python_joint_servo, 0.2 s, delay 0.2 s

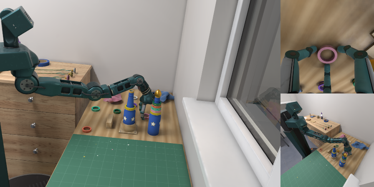R joints 11 70 38 -12 -70 -163, 724 -149 15, 0 0 -100, -88 48 0, 67, tips 0 -42 153, 36 21 152, -36 21 152. Torso joints 383. Base. Camera -141 -1241 759, 54 74 -40, 82 -56 9
arm.servo_j([0.196, 1.228, 0.668, -0.202, -1.224, -2.837])
arm.gripper.move(0.067)
arm.move_thumb(0.000, -0.042, 0.153)
arm.move_index(0.036, 0.021, 0.152)
arm.move_middle(-0.036, 0.021, 0.152)
torso.move(0.383)
base.move(0.000, 0.000, 0.000)

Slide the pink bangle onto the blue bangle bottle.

arm.servo_j([0.196, 1.228, 0.659, -0.202, -1.217, -2.836])
arm.gripper.move(0.057)
arm.move_thumb(0.000, -0.036, 0.153)
arm.move_index(0.032, 0.019, 0.152)
arm.move_middle(-0.032, 0.019, 0.152)
